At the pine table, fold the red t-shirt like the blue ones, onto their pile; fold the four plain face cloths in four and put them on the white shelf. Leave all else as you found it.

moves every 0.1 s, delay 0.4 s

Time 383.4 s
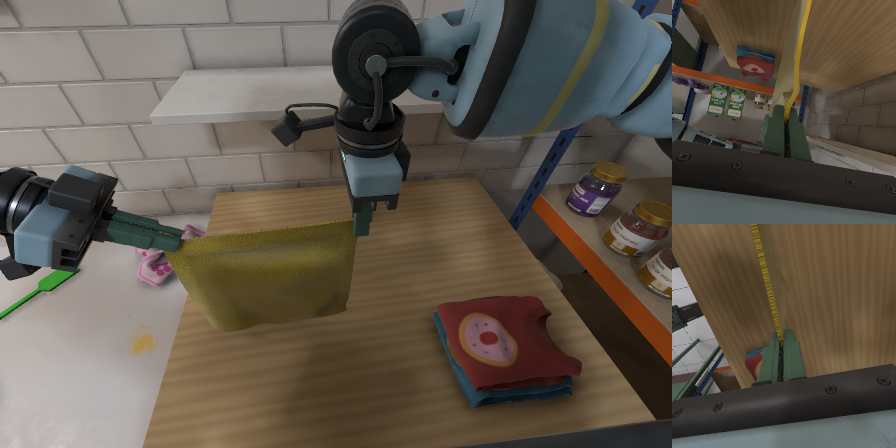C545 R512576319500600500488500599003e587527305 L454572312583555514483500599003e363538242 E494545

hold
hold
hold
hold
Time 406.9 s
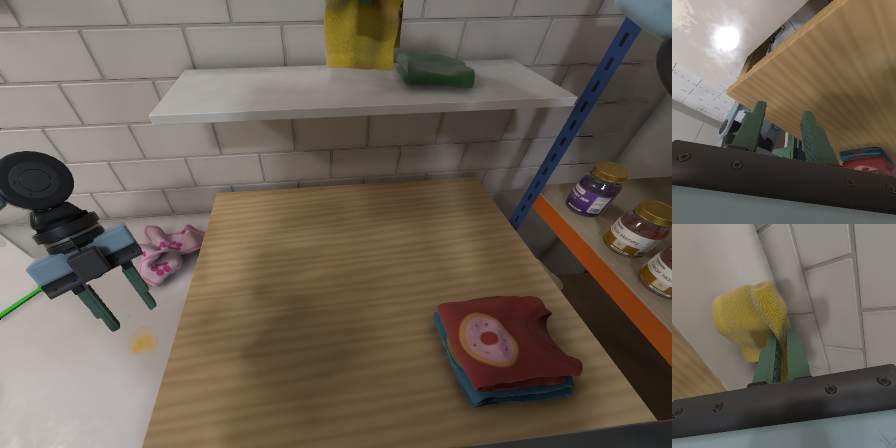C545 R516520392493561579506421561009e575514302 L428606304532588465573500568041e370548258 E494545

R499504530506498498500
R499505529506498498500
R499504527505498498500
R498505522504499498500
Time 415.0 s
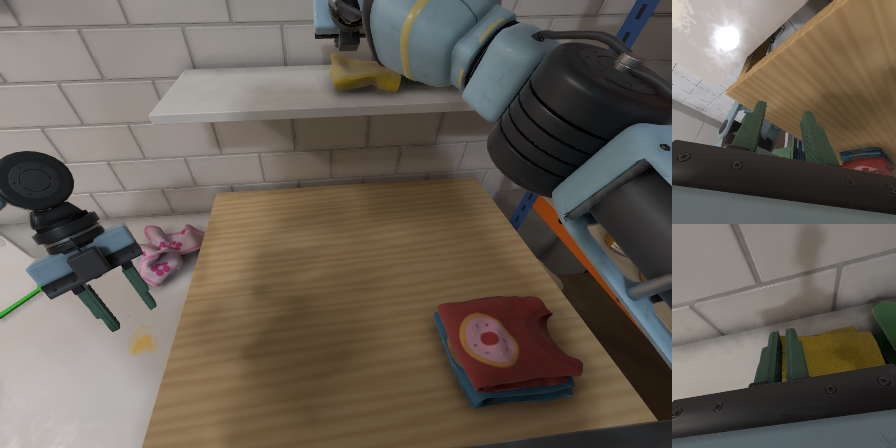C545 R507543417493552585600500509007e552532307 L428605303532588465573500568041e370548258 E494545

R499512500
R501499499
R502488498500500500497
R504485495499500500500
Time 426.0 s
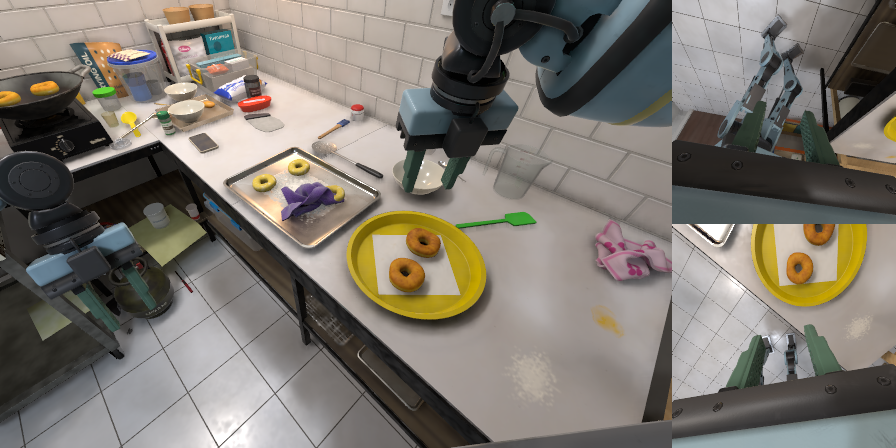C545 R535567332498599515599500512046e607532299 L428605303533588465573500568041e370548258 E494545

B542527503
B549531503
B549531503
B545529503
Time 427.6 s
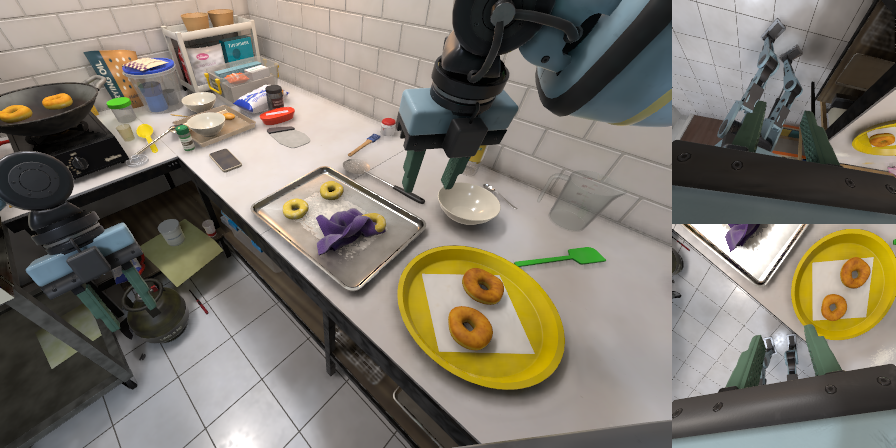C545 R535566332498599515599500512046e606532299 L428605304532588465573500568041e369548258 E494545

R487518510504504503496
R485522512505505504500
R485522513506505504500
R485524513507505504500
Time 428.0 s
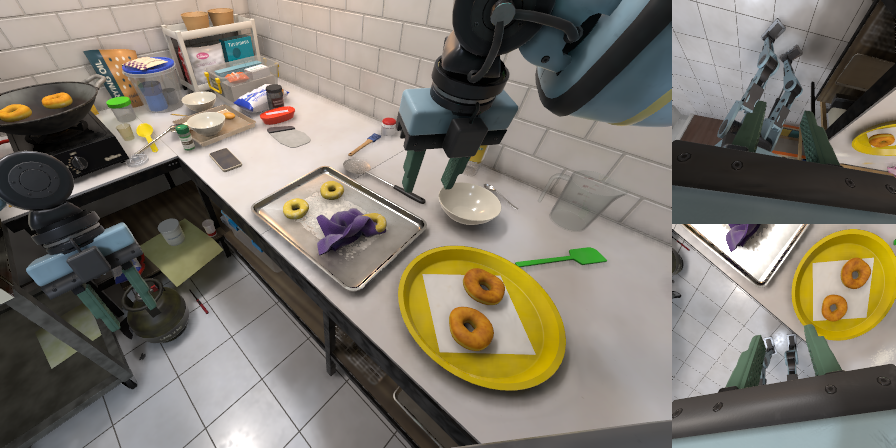C545 R535566332498599515599500512046e606532299 L428605303532588465573500568041e370548258 E494545

R485526513507505505497
R485528514507506505500
R484529514507507505500
R484531515508507506500
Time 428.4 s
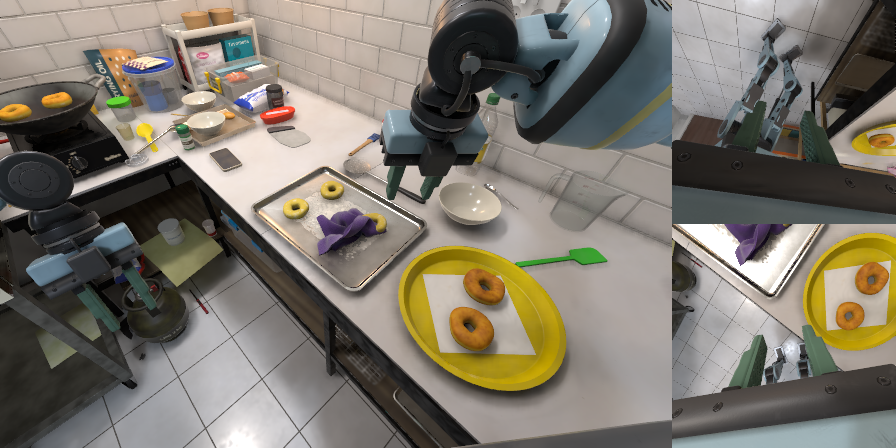C545 R530575337494597522600505505042e604537301 L428605303532588465573500568041e370548258 E494545

R484533515508507506495
R485535515508507506500e491519504
R485535515509507506500
R486535515509507507500
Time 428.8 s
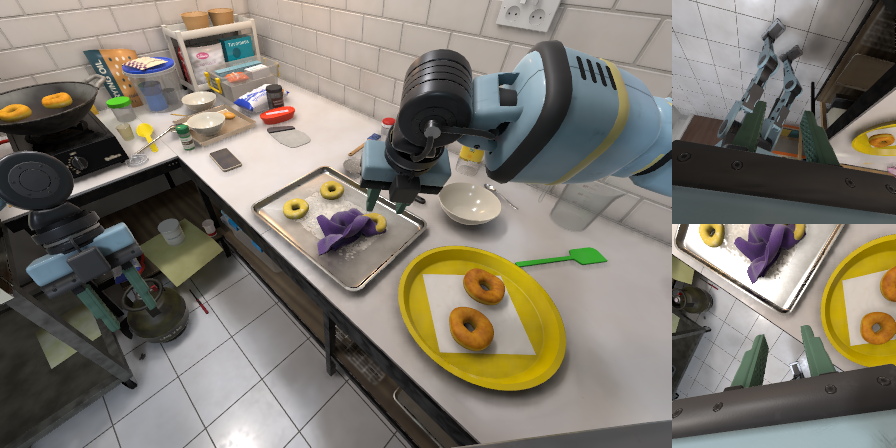C545 R523587343490594533599511497039e602544303 L428605303532588465573500568041e370548258 E494545

R487536514509508507496
R488535513509508506500
R489534512508507506500
R490533511508507505500e489523499
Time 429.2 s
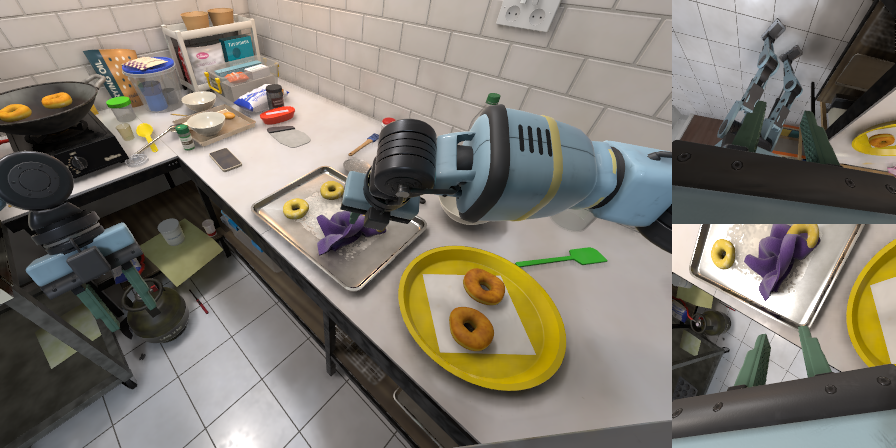C545 R517600349487589544597520489034e598552304 L428605303532588465573500568041e370548258 E494545

R492532510508506505497e489522498
R492530510506505505500e491522497
R495530509503504505500e492522496
R496527508502503505500e494519496
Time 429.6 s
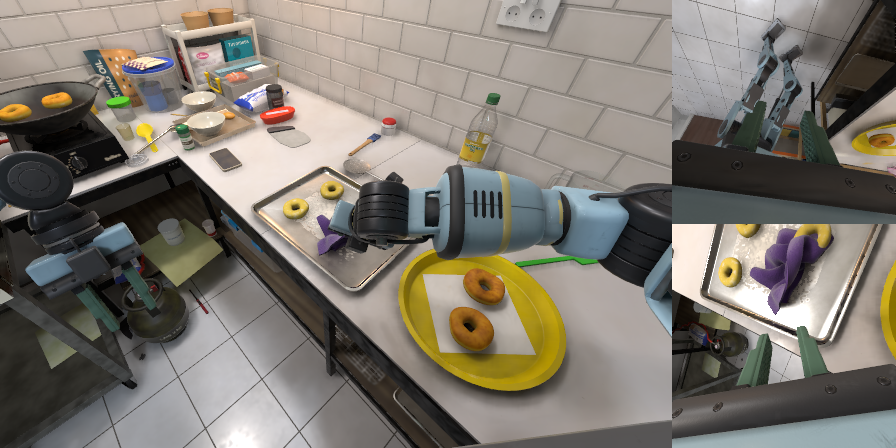C545 R511618355485580558593532480030e593565305 L428605303532588465573500568041e370548258 E494545

R498526508502503504500e494517495
R498526508502503504500e494517495
R498523507502502504500e495515495
R500515504
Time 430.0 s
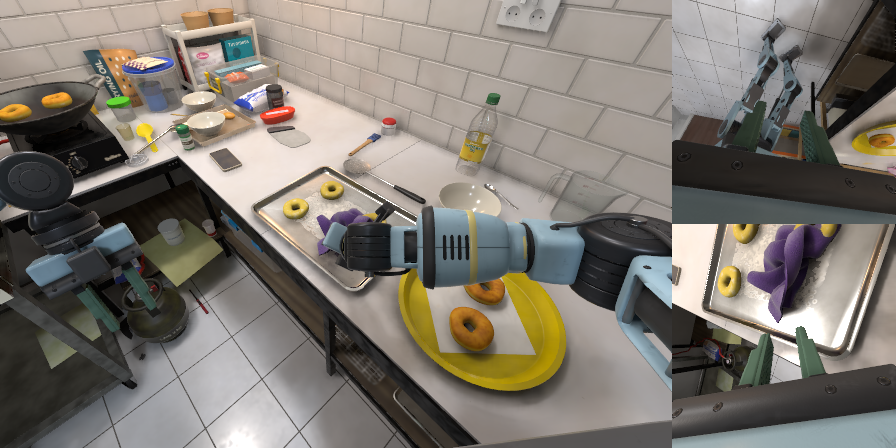C545 R508631360484574566588540476027e589574304 L428605303532588465573500568041e370548258 E494545

R500504502501501501500
R500500500
hold
hold
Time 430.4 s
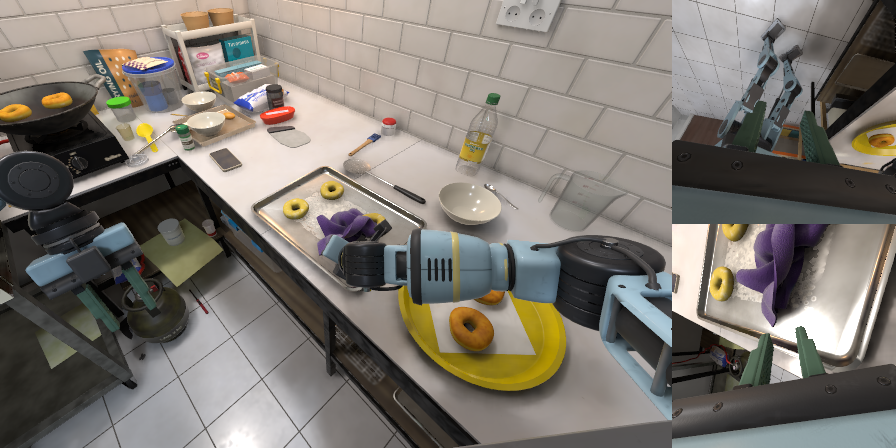C545 R507643363483571568585546474027e586581301 L428605303533588465573500568041e370548258 E494545

hold
R497503506500499500500
R494508512501499500497
R492511515501498500500
R492513517502498500500
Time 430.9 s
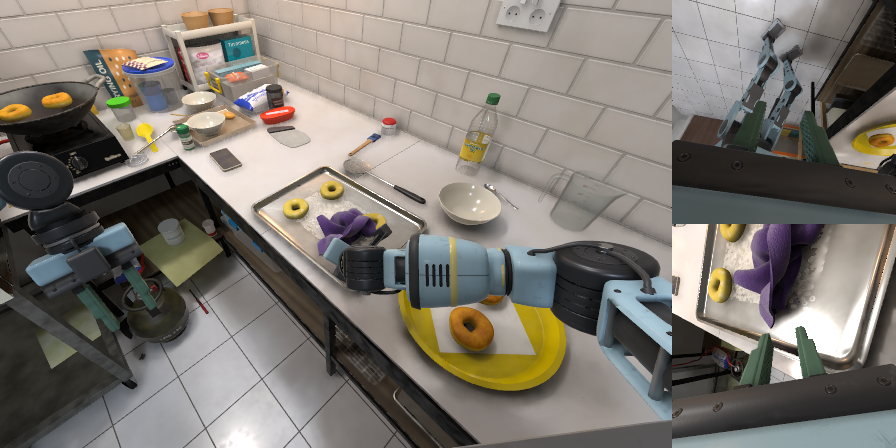C545 R507644363483570569584547473027e586582301 L428605303533588465573500568041e370548258 E494545

R491513518502498501500
R491513517
R492510516501498501500
R493509513e486501501
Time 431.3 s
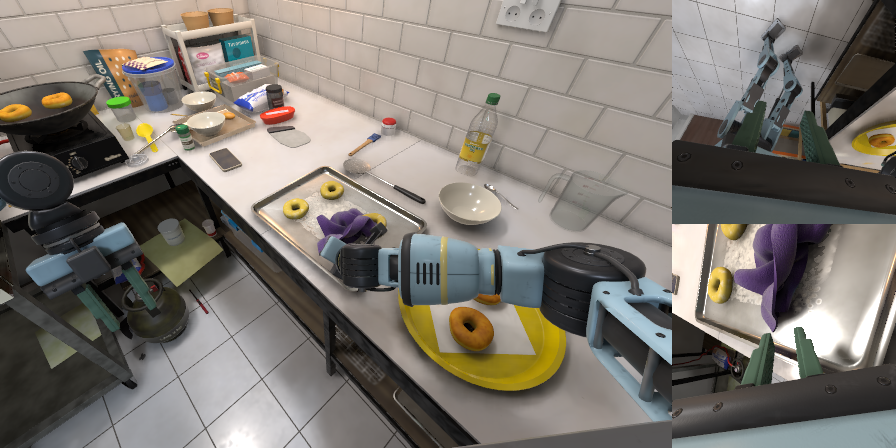C545 R505647368481570569585547475024e583584301 L428605303532588465573500568041e370548258 E494545

R496506507501499500500e491500501
hold
hold
hold
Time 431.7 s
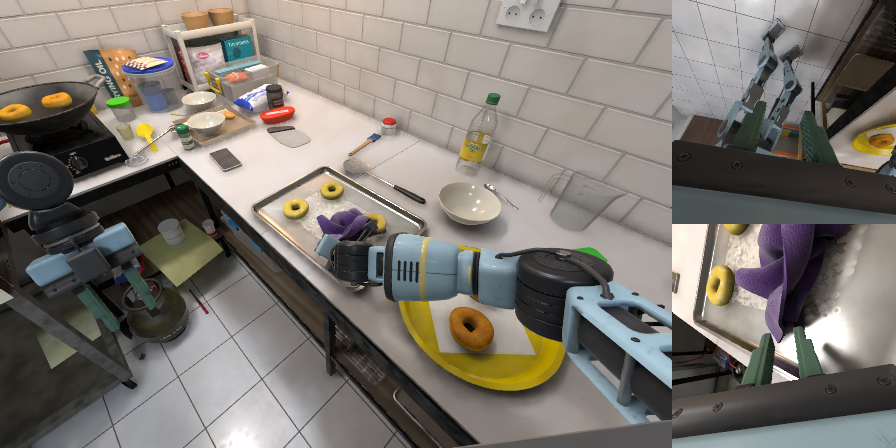C545 R501652375479568570585549479024e575586301 L428605303532588465573500568041e370548258 E494545

R500502503
R499504505
R497505506
R496506506
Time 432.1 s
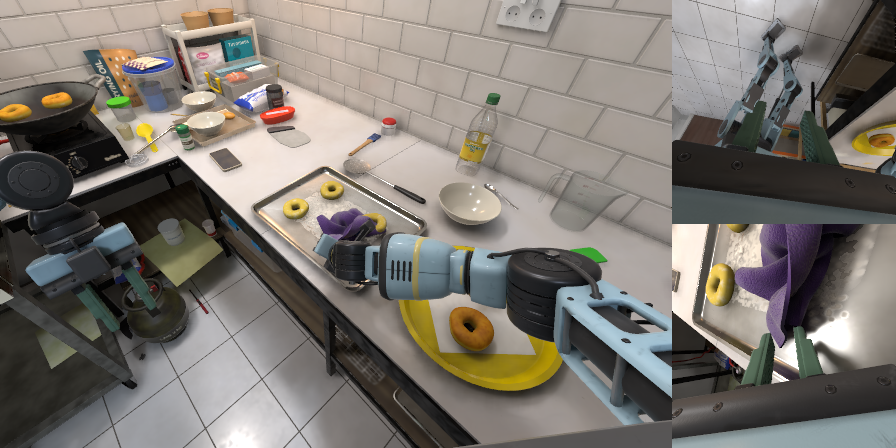C545 R500654377478567570585549480024e573586302 L428605303532588465573500568041e370548258 E494545

R496506507
R495505507
R496504507
R496504506500500500491
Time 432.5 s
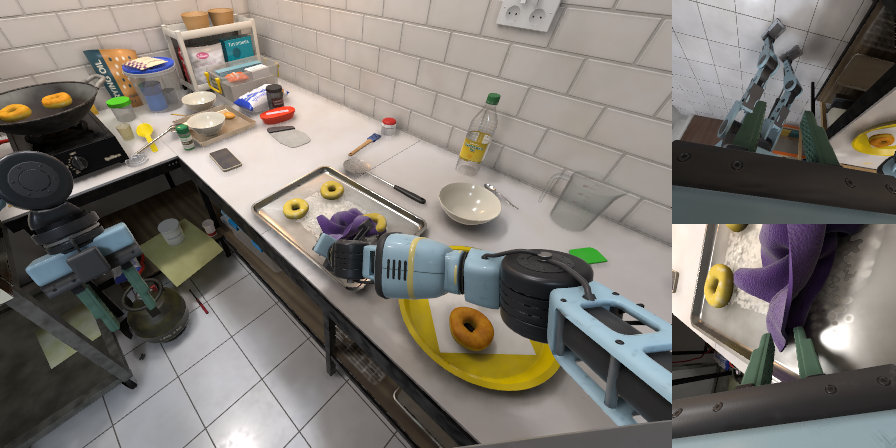C545 R499655379478567571585549480024e571587301 L428605303532588465573500568041e370548258 E494545

hold
R499503503
hold
R499502501500500500493
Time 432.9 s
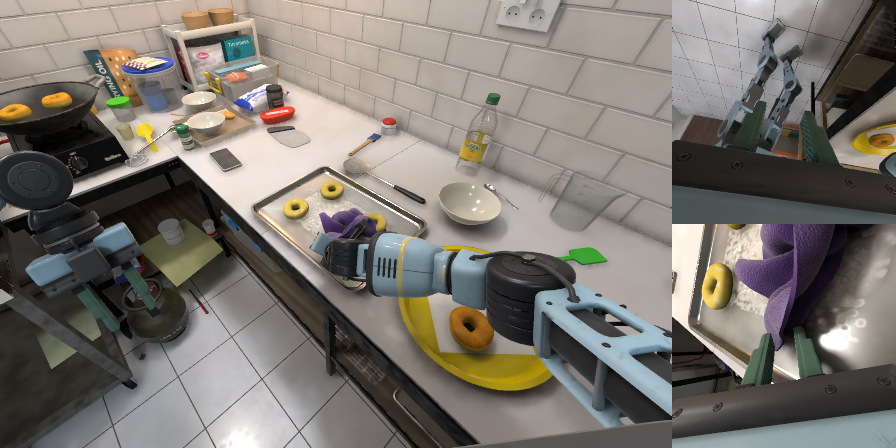C545 R498657382478567570585549480023e566588301 L428605303532588465573500568041e370548258 E494545

hold
R500500501
hold
R500500501501500500495
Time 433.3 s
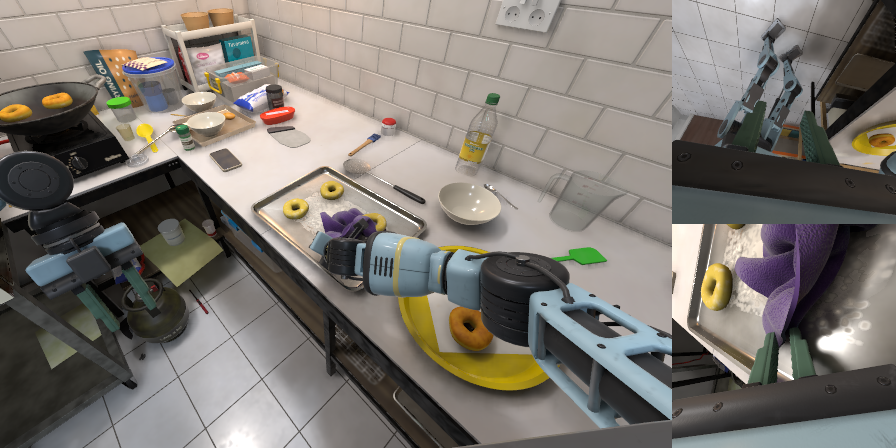C545 R497658383478568570585549480008e564588301 L428605303532588465573500568041e370548258 E494545

hold
R500500500
hold
hold
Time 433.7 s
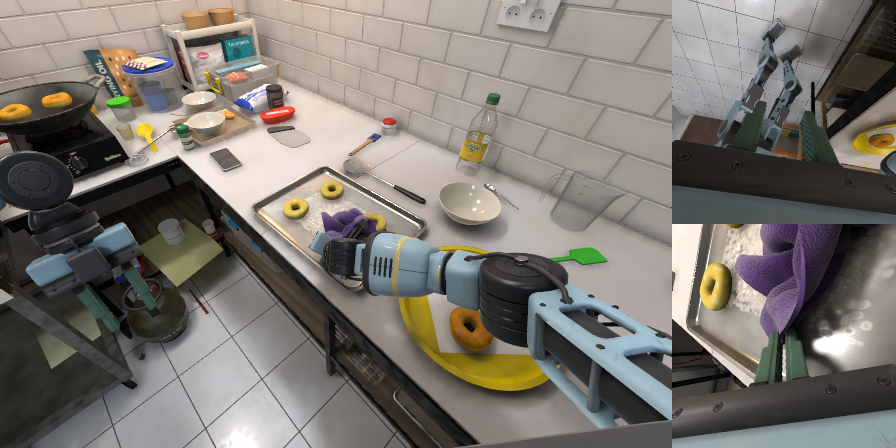C545 R497658383478568570585549480003e564588301 L428605303533588465573500568041e370548258 E494545

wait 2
R504491501
R507481502
R508476503
R508478503e514484507
R508477503
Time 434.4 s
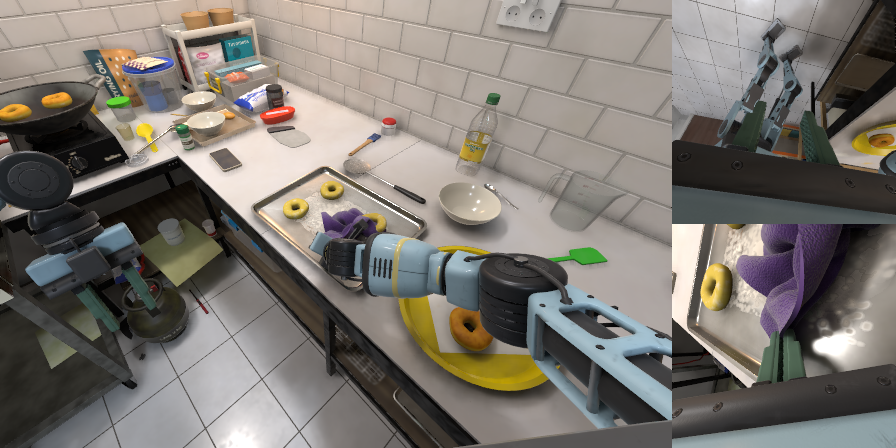C545 R497658383478567571585549480003e564588301 L428605303533588465573500568041e370548258 E494545

R508476503
R508476503499498499500
R508474504499496498500
R509474504499495497500
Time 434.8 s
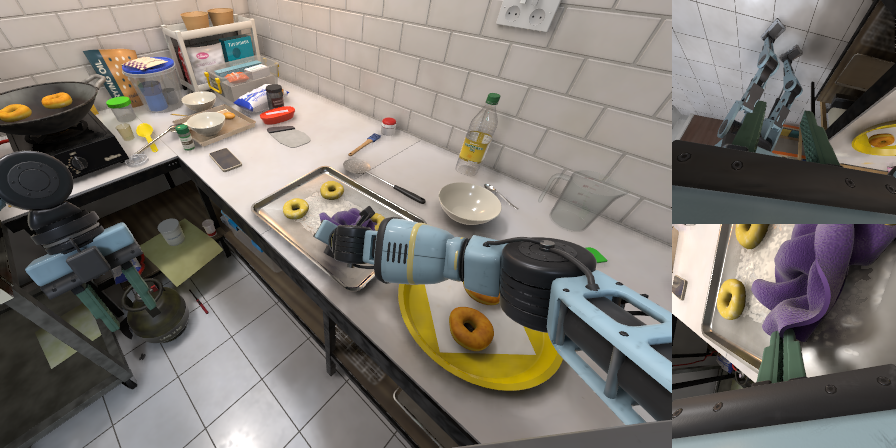C545 R501648384478567571585549480003e570583303 L428605303533588465573500568041e370548258 E494545

R509473503499494497500
R509472503499493497500e514477504
R509471504500492497500e513475504
R509470504500492496500
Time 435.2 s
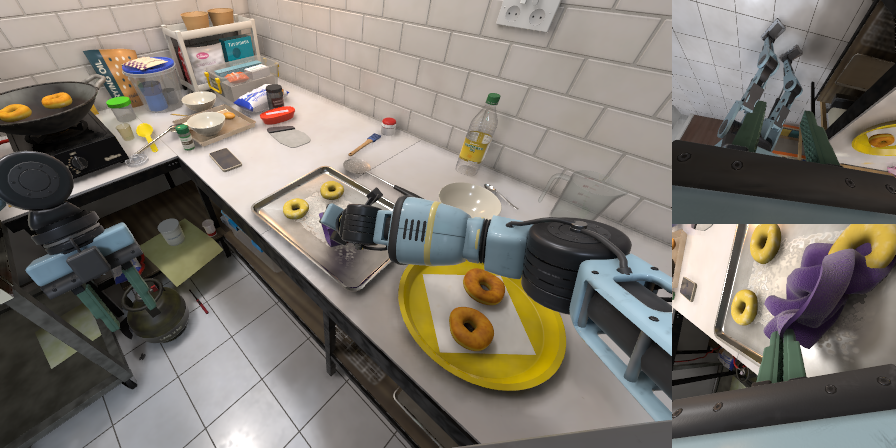C545 R504637386477568569587547483003e576576305 L428605303533588465573500568041e370548258 E494545

R508471502499492496500
R507470501499491496500
R505469500499490495500
R505469499499488493500
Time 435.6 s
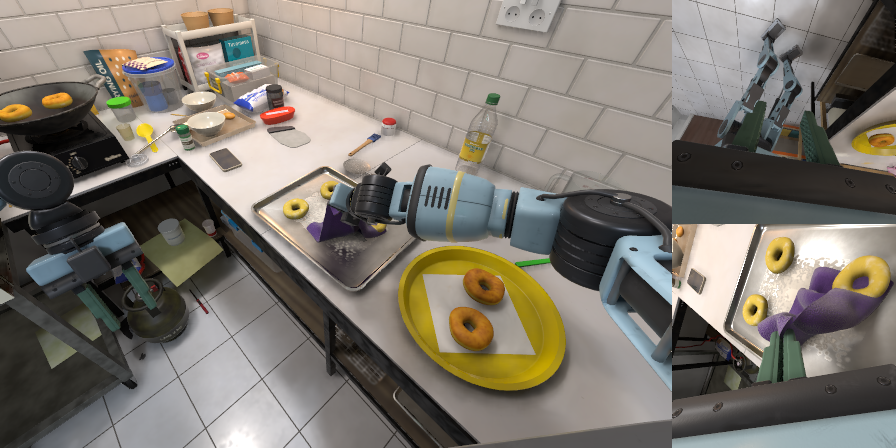C545 R508626387474570567590543490003e582567307 L428605304533588465573500568041e370548258 E494545

R504469497498485492500
R503470497498484492500
R503469498498484492500
R504470497498484492500
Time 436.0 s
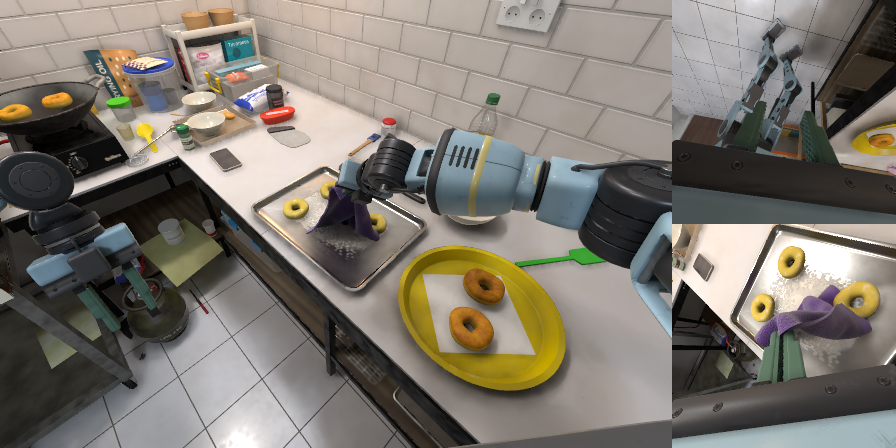C545 R511611388469573561593536504003e587558308 L428606304533588465573500568041e370548258 E494545

R503469496499483492500
R504471496499483492500
R504471495498483491500
R504472494498483491500
